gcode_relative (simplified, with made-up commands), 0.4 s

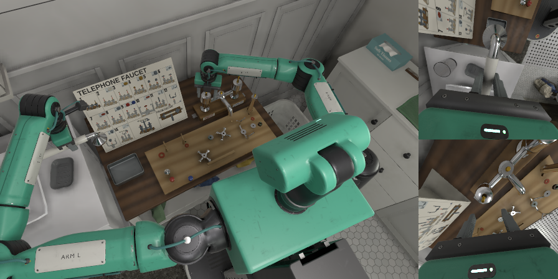R 647 -51 191, 0 0 -100, -47 -89 0, 61. L 506 498 343, 0 0 -100, -99 -13 0, 23. Base. Camera -6 270 1141, 41 -23 -88, -38 -92 7

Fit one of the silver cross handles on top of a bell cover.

T1 G91 G1 X-77.9 Y33.1 Z-40.6 A0.1 B0.4 C5.8 S60.7
T2 G91 G1 X0.0 Y0.0 Z0.0 A0.0 B0.0 C0.0 S0.0
